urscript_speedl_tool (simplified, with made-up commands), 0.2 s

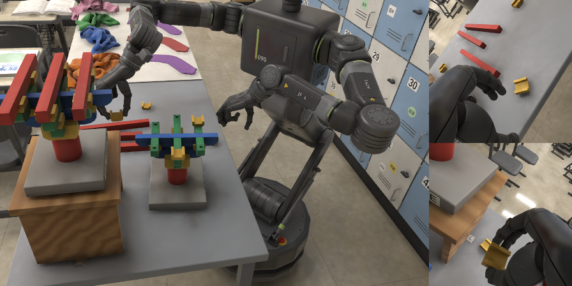R -246 557 867, 6 98 -20, -95 0 -32, 29, tips 15 23 124, 24 67 125, 6 67 125, -10 41 57, -21 41 52. L 105 658 993, 0 100 0, 96 0 -27, 58, tips 15 -10 124, 24 -83 126, 6 -83 125, -10 -40 66, -21 -39 59. Base. Camera 1571, 3 60 80, 100 -5 0

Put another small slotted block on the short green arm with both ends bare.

right: speedl(in_tool([0.185, -0.150, -0.044, -0.04, -0.02, 0.29]), a=5)
right: rq_move(217)
right: set_thumb([0.000, 0.000, 0.000])
right: set_index([0.000, 0.000, 0.000])
right: set_middle([0.000, 0.000, 0.000])
right: set_ring([-0.003, 0.006, -0.005])
right: set_little([0.000, 0.000, 0.000])
left: speedl(in_tool([0.000, 0.000, 0.000, 0.00, 0.00, 0.00]), a=5)
left: rq_move(101)
left: set_thumb([0.000, 0.000, 0.000])
left: set_index([0.000, 0.000, 0.000])
left: set_middle([0.000, 0.000, 0.000])
left: set_ring([0.000, 0.000, 0.000])
left: set_little([0.000, 0.000, 0.000])
set_base([0.000, 0.000, 0.00])
